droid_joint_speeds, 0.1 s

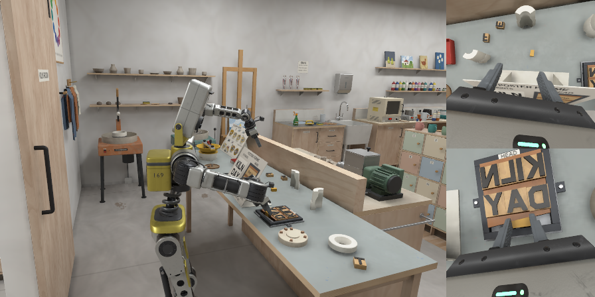R joints 78 19 -99 100 -135 69 77, 491 5 49, 51 14 -85, 25 -97 0, 35. L joints -23 135 20 89 -69 58 14, 532 415 334, 48 19 -86, -5 -97 -25, 70. Torso joints 474. Base. Camera 12 -1454 745, 15 96 -23, 99 -15 2

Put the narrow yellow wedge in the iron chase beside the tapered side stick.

[-0.07, -0.10, -0.02, -0.06, -0.08, 0.01, 0.07, 0.78, 0.01, 0.00, 0.00, 0.01, 0.00, 0.00, 0.00, 0.36, 0.000, 0.000, 0.000, 0.00]
